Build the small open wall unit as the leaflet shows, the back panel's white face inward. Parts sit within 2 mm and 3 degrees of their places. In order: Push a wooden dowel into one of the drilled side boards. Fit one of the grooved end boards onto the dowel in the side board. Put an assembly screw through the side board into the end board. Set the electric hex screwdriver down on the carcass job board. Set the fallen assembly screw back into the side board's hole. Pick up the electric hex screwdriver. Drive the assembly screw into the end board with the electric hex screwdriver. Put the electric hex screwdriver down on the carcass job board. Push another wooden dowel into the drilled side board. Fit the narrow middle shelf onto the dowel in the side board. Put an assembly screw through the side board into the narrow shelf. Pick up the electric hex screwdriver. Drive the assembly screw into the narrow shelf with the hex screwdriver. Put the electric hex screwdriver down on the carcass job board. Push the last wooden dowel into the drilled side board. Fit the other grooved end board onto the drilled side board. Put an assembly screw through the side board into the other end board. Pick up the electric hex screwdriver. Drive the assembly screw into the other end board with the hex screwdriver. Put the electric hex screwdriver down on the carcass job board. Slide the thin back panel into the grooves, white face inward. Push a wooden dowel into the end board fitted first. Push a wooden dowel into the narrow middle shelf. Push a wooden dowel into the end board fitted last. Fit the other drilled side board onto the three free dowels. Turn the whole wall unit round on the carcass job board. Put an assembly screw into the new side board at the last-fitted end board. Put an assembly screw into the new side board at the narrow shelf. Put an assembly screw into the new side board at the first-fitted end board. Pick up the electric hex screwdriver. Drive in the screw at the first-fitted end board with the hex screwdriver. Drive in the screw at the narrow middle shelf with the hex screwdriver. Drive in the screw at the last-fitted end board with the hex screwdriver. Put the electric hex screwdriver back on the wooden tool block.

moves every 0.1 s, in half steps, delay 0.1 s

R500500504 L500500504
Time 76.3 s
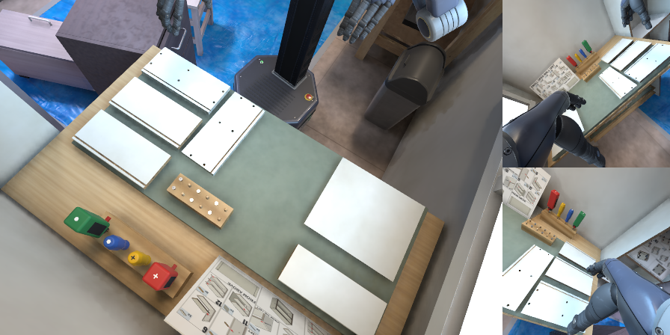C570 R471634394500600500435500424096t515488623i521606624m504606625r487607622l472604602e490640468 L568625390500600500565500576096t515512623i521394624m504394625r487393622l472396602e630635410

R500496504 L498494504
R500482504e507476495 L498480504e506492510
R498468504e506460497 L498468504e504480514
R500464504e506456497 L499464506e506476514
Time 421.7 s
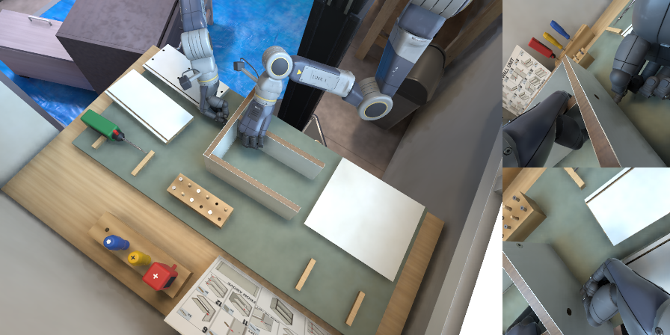C570 R493695357574550454442582496000t521544580i517547624m506543574r490540566l478539560e456644460 L511695345515599493556498583010t509466623i521441625m506442625r487442622l473443609e592667366

R472456519e480476503 Ll500503499
R468438522e479472505
R472430519e479472500 L493500505
R478434516e480474496 L489500508
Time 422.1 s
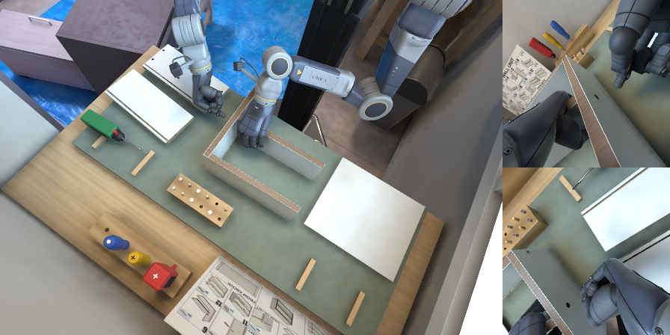C570 R488683360573550454442581497000t521544580i517547624m506543574r490540566l478539560e452638464 L511695345515599493556498583010t509466623i521441625m506442625r488442622l473443609e591667366

R485452510 L485500510
R492470507 L485500512
L485500510
R497498505 L488502510
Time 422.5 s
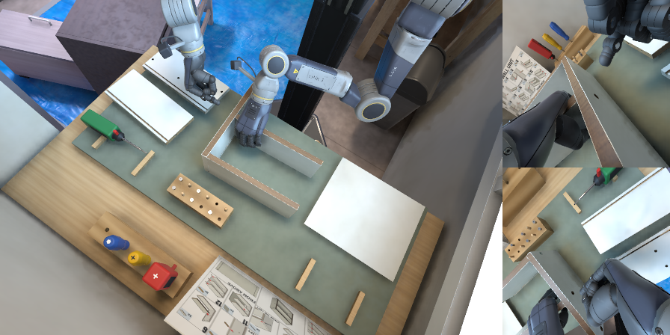C570 R485673362573550454442581497000t521544580i517547624m506543574r490540566l478539560e450635465 L509695346515599493556498583010t509466623i521441625m506442625r488443622l473444609e588666363

R498502504 L491504509
L492506507
L495506506
hold
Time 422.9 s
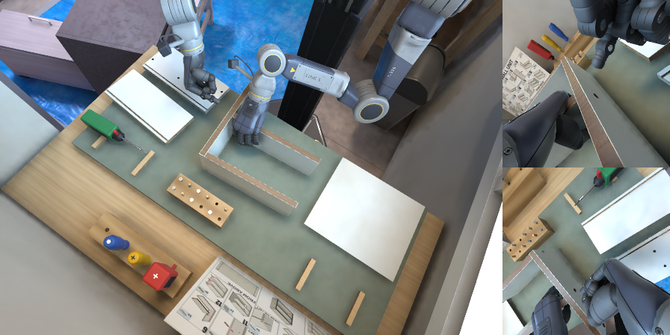C570 R485673362573550454442581496000t521544580i517547624m506543574r490540566l478539560e450635465 L508695347515599493556498583010t509466623i521441625m506442625r488443622l473444609e587666363

hold
hold
hold
Rt499500504i499505502
Rt499497521i498522505 Lt511452470r500507497l501502500
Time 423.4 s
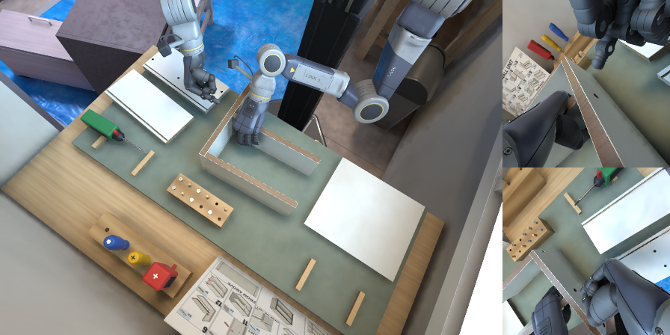C570 R485673362573550454442581496000t521544581i517549625m506543574r490540566l478539560e450635465 L508695347515599493556498583010t509466623i521441625m506442625r488443622l473444609e587666363

Rt496478540i497541503
Rt495455538i499548498
Rt496451520i500536495
Rt498465503l501500499
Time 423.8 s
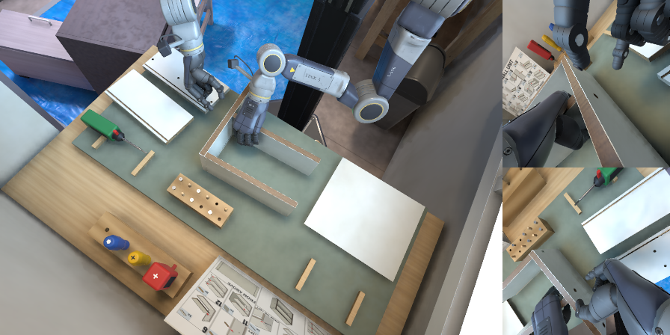C570 R485673362573550454442581496053t516504626i515600626m506543574r490540566l478539560e450635465 L508695347515599493556498583010t509466623i521441625m506442625r487443622l473444609e587666363

Rt499483497
hold
Rt500503501i500498501
R496500500499496502500t500514502i500490502
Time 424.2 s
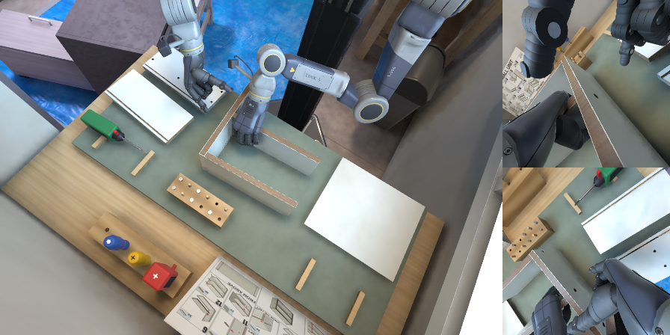C570 R485673362573550454442581496071t515489623i515605624m506543574r490540566l479539559e450635465 L508695347515599493556498583010t509466623i521441625m506442625r487443622l473444609e587666363

R497498494498492504500t500516500i500489502
R495492484497486510500t500511498i500487498
R491488475494478515500t500507493i500489493
R490484468493474517500t501510487i500489486
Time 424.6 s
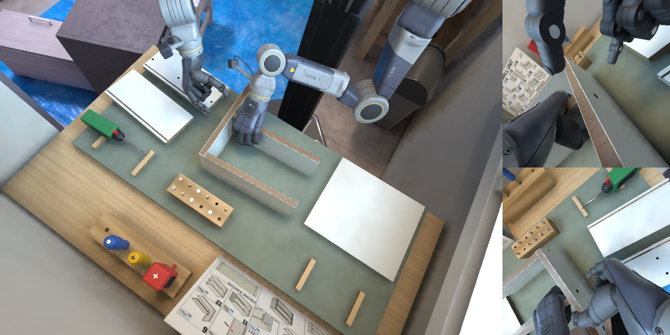C570 R484671358574555461437577488045t515506622i515587623m506543574r490540566l479539559e447632460 L508695347515599493556498583010t509466623i521441625m506442625r487443622l473444609e587666363

R492482464492472519500t501510485i501489485
R490482463492472520500t501511489i501490490e471468435
R492482464492472520500t501511495i502490496e474466434
R492482464492472520500t501509498i501491499e480468435
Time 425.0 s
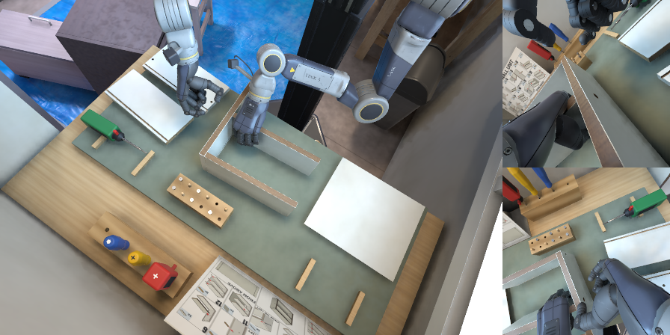C570 R483667350572564474431566469024t517520607i516573608m506543574r490540566l479539559e441626449 L508695347515599493556498583010t509466623i521441625m506442625r487443622l473444609e587666363

R492482464492472519500t501509499
R492480464492470519500i501495500
R491482466492470520500t499496499i500498499r500500499
R491484466492472520500t499494500i500499500r500501500
